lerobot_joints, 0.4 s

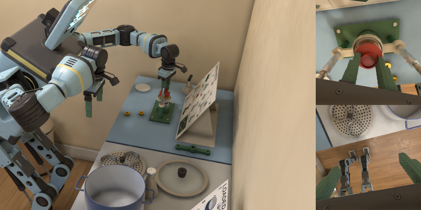R joints 149 52 -85 118 -59 105 -109, 385 -226 329, 0 0 -100, 0 -100 0, 110. L joints 122 47 -89 84 92 -93 18, 581 316 148, 0 0 -100, -33 -95 1, 30. Torso joints 374. Base. Camera 791 -1416 1132, -12 84 -53, 98 19 9
{"right_j1.pos": 149.2, "right_j2.pos": 51.8, "right_j3.pos": -85.0, "right_j4.pos": 118.3, "right_j5.pos": -59.4, "right_j6.pos": 105.3, "right_j7.pos": -108.5, "right_grip.pos": 100, "left_j1.pos": 122.5, "left_j2.pos": 47.2, "left_j3.pos": -89.4, "left_j4.pos": 83.8, "left_j5.pos": 92.1, "left_j6.pos": -93.1, "left_j7.pos": 17.6, "left_grip.pos": 27, "t1.pos": 374.5, "forward.pos": 0.0, "left.pos": 0.0, "turn_left.pos": 0.0}

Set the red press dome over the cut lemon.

{"right_j1.pos": 149.2, "right_j2.pos": 51.8, "right_j3.pos": -85.0, "right_j4.pos": 118.3, "right_j5.pos": -59.4, "right_j6.pos": 105.3, "right_j7.pos": -108.5, "right_grip.pos": 100, "left_j1.pos": 122.5, "left_j2.pos": 47.2, "left_j3.pos": -89.4, "left_j4.pos": 83.8, "left_j5.pos": 92.1, "left_j6.pos": -93.1, "left_j7.pos": 17.6, "left_grip.pos": 40, "t1.pos": 374.4, "forward.pos": 0.0, "left.pos": 0.0, "turn_left.pos": 0.0}
